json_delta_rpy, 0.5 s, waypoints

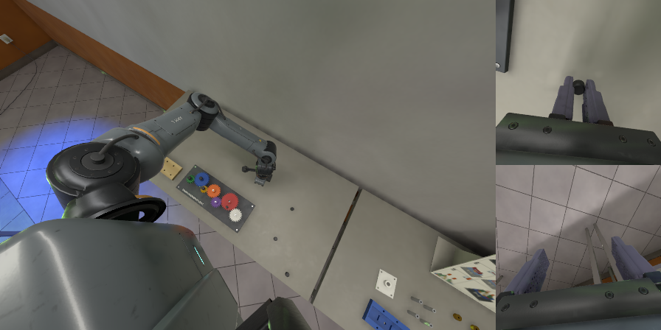R 20 -441 95, 0 0 -100, 0 100 0, 94. L 395 202 63, 0 0 -100, 85 52 0, 18. Base. Head 54 69. Camera 193 45 930, 21 29 -93, 81 -59 0

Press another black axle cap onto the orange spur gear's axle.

{"right": {"position": {"x": 0.2, "y": 0.2, "z": -0.3}}, "left": {"position": {"x": -180.2, "y": 78.5, "z": 23.2}, "rotation": {"roll": -0.1, "pitch": 0.3, "yaw": 0.0}, "grip": 0.00}, "base": {"forward": 0.1, "left": 0.1, "turn_left": 0.0}, "head": {"pan": -0.2, "tilt": 0.0}}
